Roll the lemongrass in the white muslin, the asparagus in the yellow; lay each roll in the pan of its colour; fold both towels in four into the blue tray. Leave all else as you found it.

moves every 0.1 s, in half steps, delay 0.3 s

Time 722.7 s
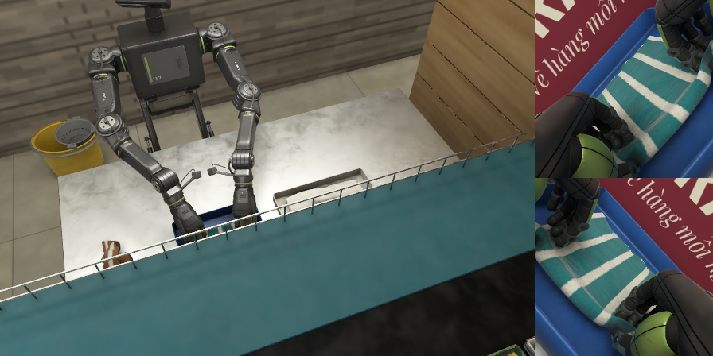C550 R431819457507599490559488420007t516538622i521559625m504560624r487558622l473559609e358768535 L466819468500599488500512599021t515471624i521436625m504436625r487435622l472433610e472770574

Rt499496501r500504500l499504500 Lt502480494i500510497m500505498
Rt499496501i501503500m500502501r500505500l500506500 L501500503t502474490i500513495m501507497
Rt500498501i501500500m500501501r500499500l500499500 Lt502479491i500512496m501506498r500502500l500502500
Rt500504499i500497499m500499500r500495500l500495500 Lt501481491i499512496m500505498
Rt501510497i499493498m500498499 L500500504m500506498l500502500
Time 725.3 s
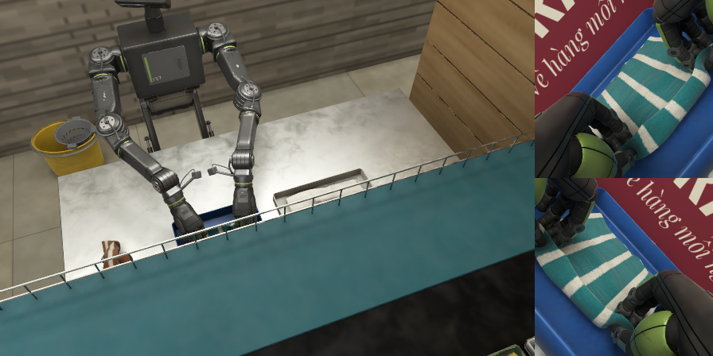C550 R431819457508599490559488420000t518542622i523557625m504557624r487552622l472554609e358768535 L465819468500599487501513599002t517458622i520441625m504442625r487446622l473444609e473770574

R496460507 L497462510i500517494
R495450509496500498500 L496452512496500500500m500508497r500501500e522478505
R494440512496500495500 L496440512494500499500
R494430515494498495500 L496428516493500501500t501476489
R493422517494498495500 L495422518493500501500i498517493l500501500
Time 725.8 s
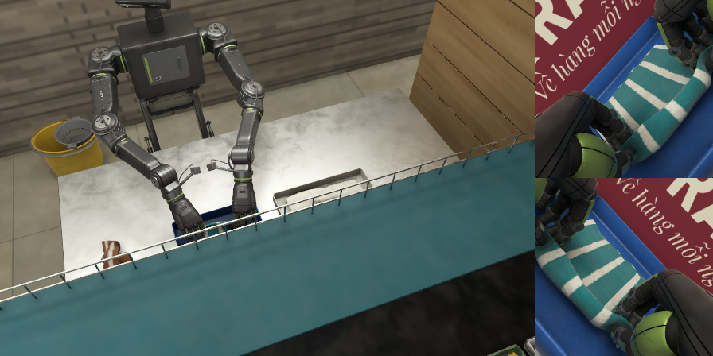C550 R430813458508599489559487420000t518542622i523557625m504556624r487552622l472554609e356766534 L466813469500599487501513599002t517458622i521441625m505442625r487446622l472445609e476768575

R493422519494498495500 L494420520491500500500t501476488m500509496r500501500
R492422520494500495500 L493420521491500500500i499518493
R492424525493500496500 L491424527490500502500t502476488
R489428535493498496500 L489428535491500500500
R485430542494498495500 L487432543493502501500r501501499
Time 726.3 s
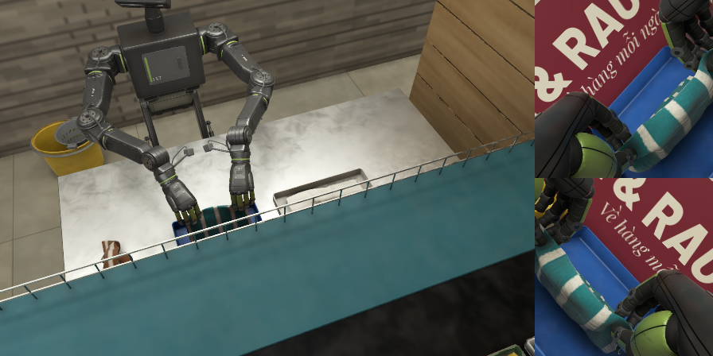C550 R429794461513598484559479422000t518542622i523557625m504556624r487552622l472554609e346758531 L464793473500598479501521598001t517458622i520441625m504442625r487447622l472445609e485761579

R480436551496498495500 L483438550496502500500
R479444557497498496500 L482444556496502500500
R479452561496498498500 L479452561496500500500r500501500
R477458565496498498500 L477458565497500501500
R476472567500498500500 L478472568
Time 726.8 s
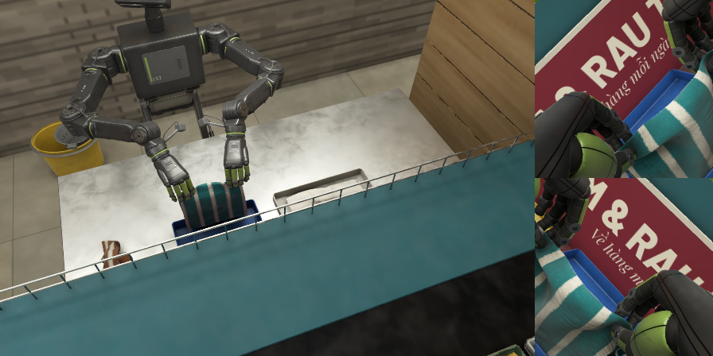C550 R425775473517596478559472424000t518542622i523557625m504556624r487552622l472554609e333750531 L460774484500596472502528596001t517458623i521441626m504442625r488447622l472446609e496753588

R476496567 L477496569502502501500
R478520563505500503500 L478520563504502500500
R483538554506500505500 L482538552509500500500
R488546541506500505500 L487546538509500500500
R491546527505500503500 L491546527507500499500
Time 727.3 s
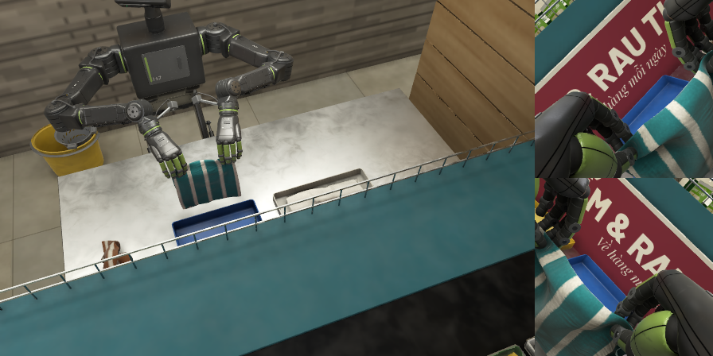C550 R419771490518596478560472425000t518543622i523557625m504556624r487552622l472554609e322748533 L455771502500596471502529596001t517458623i521441626m504442625r488447622l472446609e504752596

R493544519505500503500 L493544519
R494544515504498505500 L494544515504500500500
R494540515 L496542516504502500500
R494542520504500502500 L494542520504500500500
R492540525504500502500 L492540525504500500500
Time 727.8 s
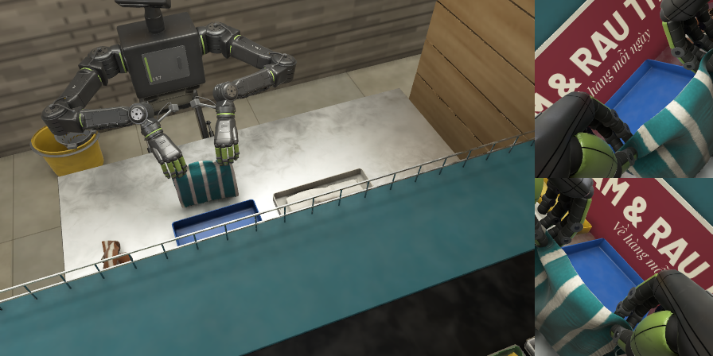C550 R417783497514597482560477424000t518542622i523557625m504556624r487552622l472554609e319752534 L452782508500597476502524597001t517458623i521441626m504442625r488447622l472446609e506756598

R489538530 L489538530
R489536535501500503500 L489536535
R487536538 L489536539
R487536538 L487536538503500499500
R487536538502500501500 L488536536
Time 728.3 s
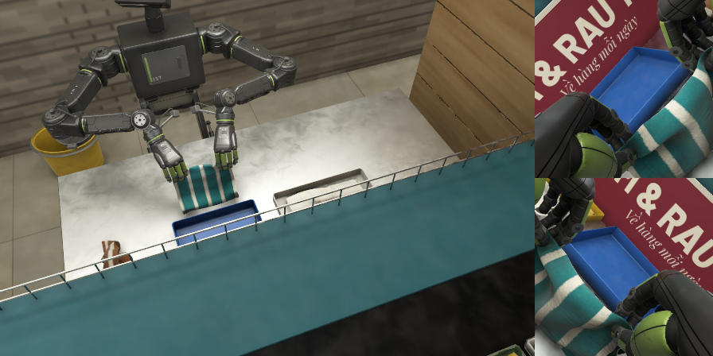C550 R415794503513598484561480424000t518542622i523557625m504556624r487552622l472554609e317758534 L450794514500598480503520598001t517458623i521441626m504442625r488447622l472446609e507761600

R487536538 L488538536
R487538538502500501500 L487538538502500501500
R487538538 L487536538
R487536538502500501500 L489536539
R488534536 L488536536503500499500
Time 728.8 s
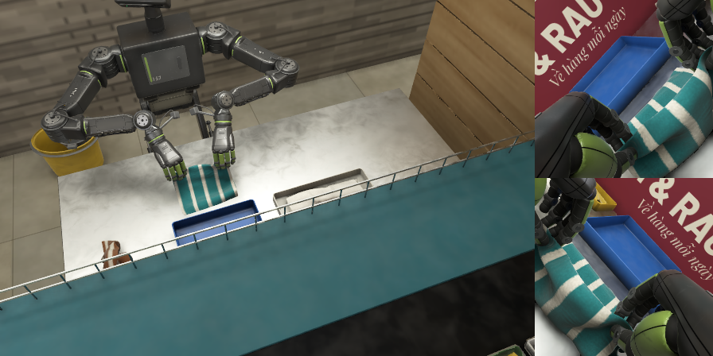C550 R412804513512598485561481423000t518542622i523557625m504556624r487552622l472554609e314763536 L447804524500598481503519598001t517458623i521441626m504442625r488447622l472446609e509767604

R489532535 L490532533
R490526528502500501500 L491526527
R491520522 L492522523
R494514515 L494512515
L498504508l500501500
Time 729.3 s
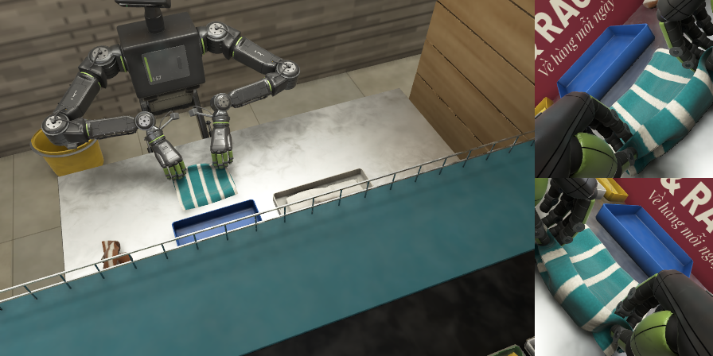C550 R409814522511598486561482423000t518542622i523557625m504556624r487552622l472554609e311769537 L444814533500598483503517598002t517458623i521441626m504442625r488447622l472446609e510772608

L501500503
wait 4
R498498499 L500498500
L501500498
R500500500
hold
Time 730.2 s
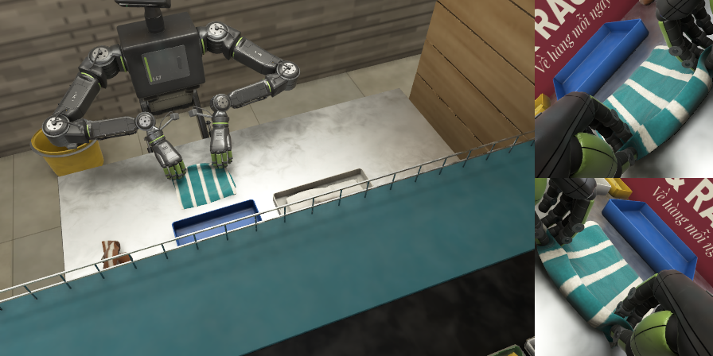C550 R408817524511599487561483423000t518542622i523557625m504556624r487552622l472554609e311771538 L443817536500599483503517598001t517458623i521441626m504442625r488447622l472447609e510774609

hold
R501488494 L503488495
R503478486 L505478487
R508470477498500499500 L508470477
R509464471 L508464472
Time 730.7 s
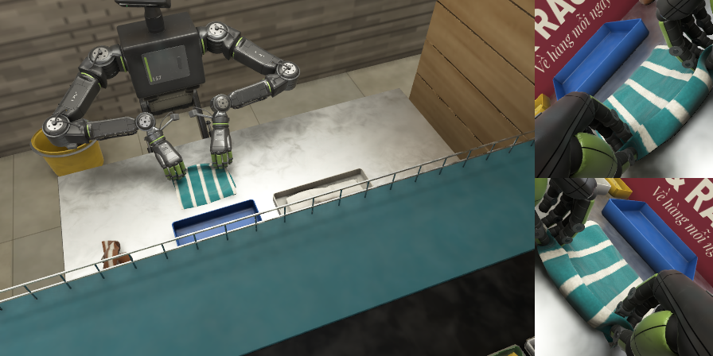C550 R408817524511599487561483423000t518542622i523557625m504556624r487552622l472554609e311771538 L443817535500598483503517598001t517458623i521441626m504442625r488447622l472447609e510774609

R510458467498500499500 L510458467497500501500
R512452464 L511452465
R513452462498500499500 L512452464
R513450462496500498500 L513450462498498499500
R513450462 L513450462496498500500
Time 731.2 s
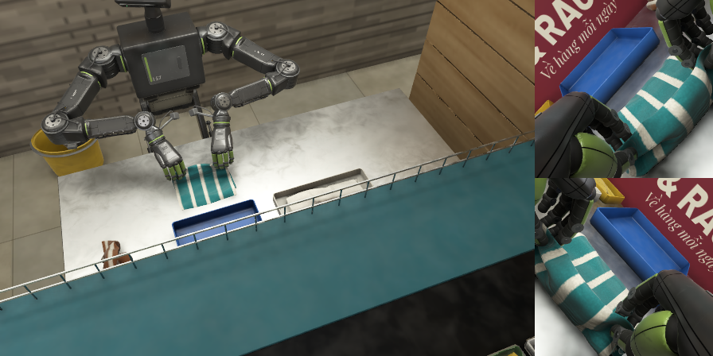C550 R410809517511598486561482423000t518542622i523557625m504556624r487552622l472554609e312766537 L445809529499598482503518598001t517458623i521441626m504442625r488447622l472447609e509770606

R512452464496500498500 L512452464
R512450464496500498500 L513450466496500500500
R511448465495500497500 L511448465496500500500
R511448465495500497500 L511448465494500499500
R510448467494500495500 L512448468491500500500
